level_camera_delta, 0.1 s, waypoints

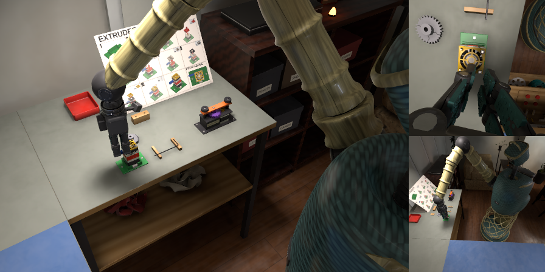R -236 793 787, 0 100 0, 38 0 -93, 16. Base. Camera 895, 2 68 73, 100 -2 0

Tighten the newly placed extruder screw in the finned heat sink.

R510499490500392500497 B500500500
